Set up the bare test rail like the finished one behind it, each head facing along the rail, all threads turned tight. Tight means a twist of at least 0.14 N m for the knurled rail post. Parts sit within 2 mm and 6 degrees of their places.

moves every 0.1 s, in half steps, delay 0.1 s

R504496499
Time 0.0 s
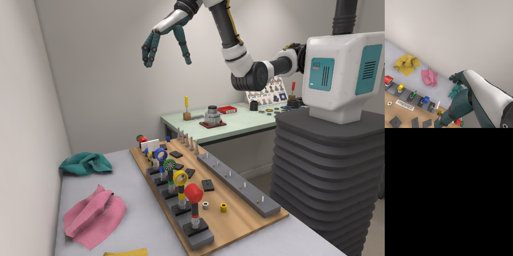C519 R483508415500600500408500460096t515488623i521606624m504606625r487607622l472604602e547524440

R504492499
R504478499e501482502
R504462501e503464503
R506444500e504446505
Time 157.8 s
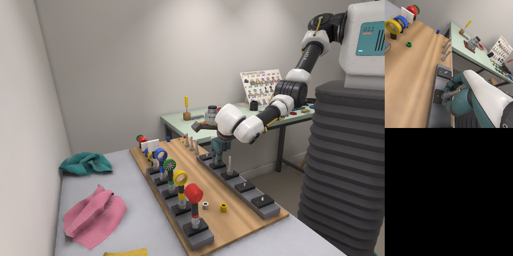C519 R520600437500600500490500599014t515531624i524560625m506560625r490543556l478542551e590542455

hold
R502496499500482500500t501507498i499496499m500497499
R502496499500460500500t500499500i500499500m500499500
R502496499498428501500t500498500i500502500m500502500
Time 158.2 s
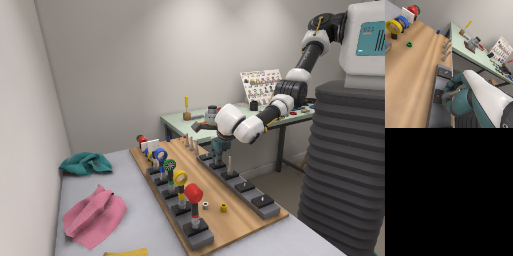C519 R520600437501600500489500599014t515531624i524560625m506560625r490543556l478542551e590543455

R502496499498402501500t500496500i500504500m500504500
R504498499501388502500t500496500i500504500m500504500
R504498499501384502500t500498500
R504498501501384502500
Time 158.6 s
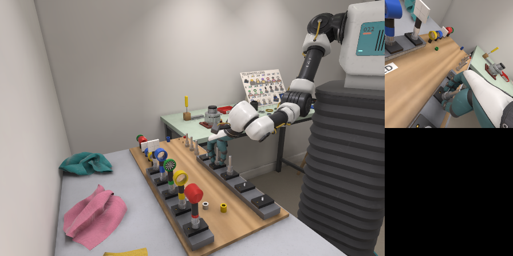C519 R520600436501600500433501574022t514527624i524564626m506564625r490543556l478542551e602556465

R503496501500386500500
R503498501500386500500i500502500m500502500r500498504l500498504
R501496502500384500500r500499503l500499503
R503498501498384501500m500502500r500498507l501498506
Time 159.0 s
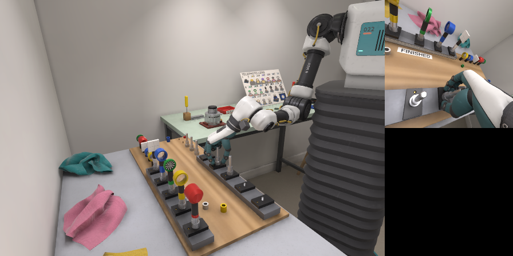C519 R520600436501600500401501514023t514526624i524565626m506565625r490543556l478542551e609564482

R502496499498386501500r500499504l501499504
R502498499500386500500l500500503
R502498499499388498500r500500502l500500502
R502498499499390498500i499500500r500500502
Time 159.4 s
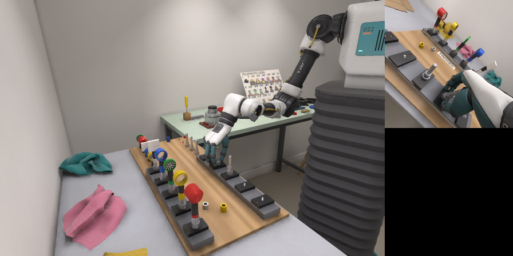C519 R520600437499600501427500432025t514527624i524567626m506567625r490541562l478539557e601563500

R502496499499390498500r500500502
R502496499499390498500r500500502l501500501
R502496499499388498500l501500501
R503496501499394498500
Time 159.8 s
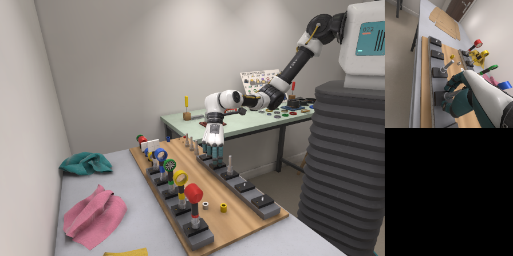C519 R520600436499600501494501400025t514527624i523567626m506567625r490541565l478539559e586554502

R502494499499398498500r500499501
R504496499501408497500
R504494499502420499500
R506494500500440500500
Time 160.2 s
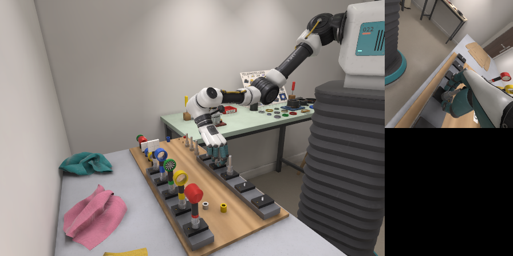C519 R520600436499600500559500419025t514527624i523567626m506567625r490540566l479539559e575543485

R505494502500466500500
hold
hold
hold
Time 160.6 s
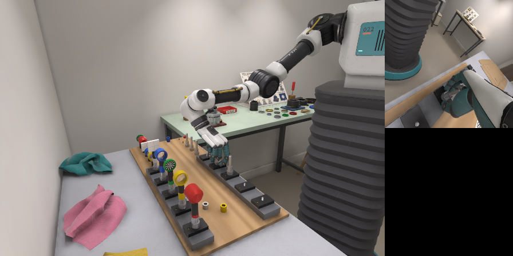C519 R520600436500600500579500439025t514527624i523567626m506567625r490540566l479539559e571535476

R506496500500502500500t501502501i500495500m500496500
R506494498500504500500t501504501i500494500m500495500
R504496501500506500500i500494500m500495500
R503496501500506500500t500501500i500493500m500494500
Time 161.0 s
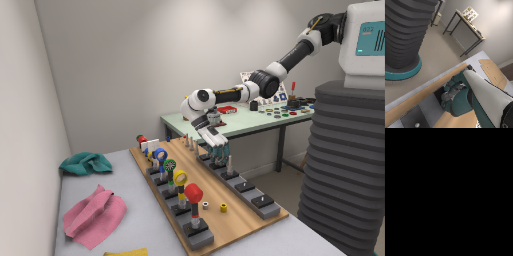C519 R520600436500600500578500438021t515528625i523563626m506564626r490540566l479539559e571536476

R504496501500508500500i500494500m500495500
R504496501500512500500i500498499m500494500
R503496501501522502500m500497499
R501496502501536502500t501509498i499495498r500500499
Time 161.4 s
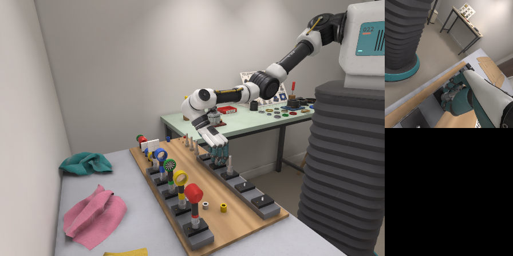C519 R520600436500600500575500433016t515527625i524559626m506559626r490540566l479539559e572538478

R501498502500562500500t502514496i499492498m500496497r500500497l500500498
R503496501500584500500t502518495i498489497m499493496
R503496501500598500500r500500497l501500497
R504496501498604501500t503515496r500500497
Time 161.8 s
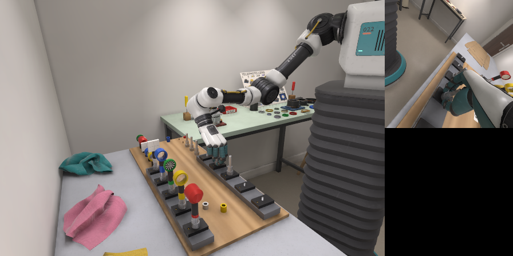C519 R520600436500600501551500414014t514530624i524559626m506559625r490540565l479539558e577547491

R504496501498608501500l501501498
R504496501500608500500r500500497l500500498
R504498499501608502500
R504498499501612502500r500501497l500500498
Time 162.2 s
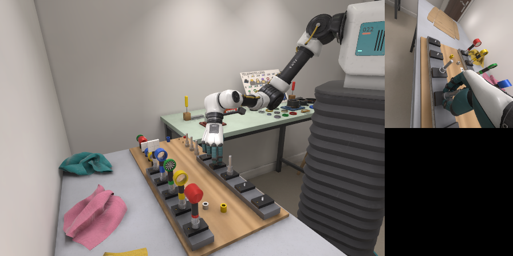C519 R520600436501600500474500403013t513530624i524559626m505559625r490540561l479540555e590556504

R504496501501614502500
R504498501500614500500t505515496r500501497l500501498
R504498499503614501500
R504496499503614501500
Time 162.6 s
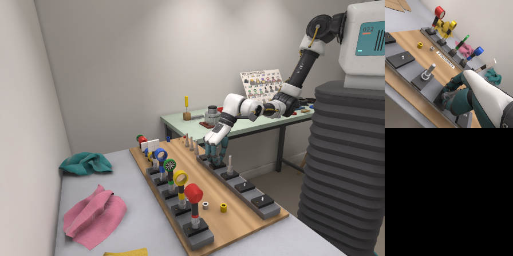C519 R520600437501600499414500450013t513530624i524559626m505559625r490541558l479540553e604564496

R506496498503614501500i498489496r500501499l500501499
R506498498502614499500
R506498498502614499500
R506496498502614499500r499502499l500501499
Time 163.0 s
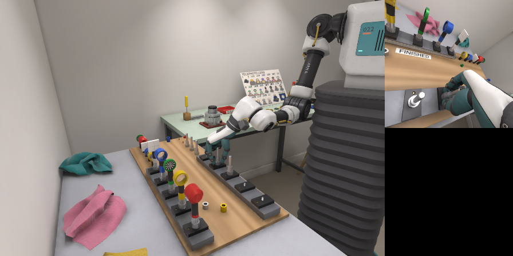C519 R520600437500600499403500525013t514530624i524559626m505559625r490541557l478541552e608563478

R505496496502616499500
R503496497501614497500
R505496496501604497500
R506496498501584497500
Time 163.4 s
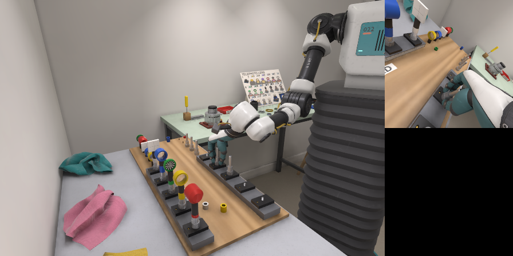C519 R520600437499600499441500581013t514530624i524559626m505559625r490543556l478542551e599553462

R506496498502556499500
R504494499501526497500
R504494499501508497500
hold
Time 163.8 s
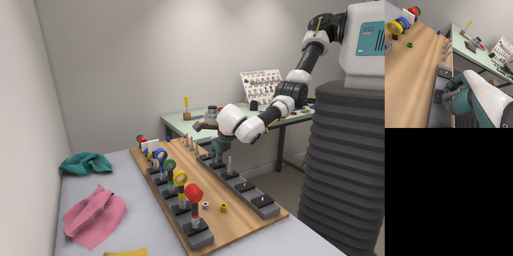C519 R520600437499600500489500599013t514530624i524559626m505559625r489543556l478542551e590543455

Rt504511497i498491497m501495498
R503496497
hold
R503496497500490500500t502506499i499495499m499497499
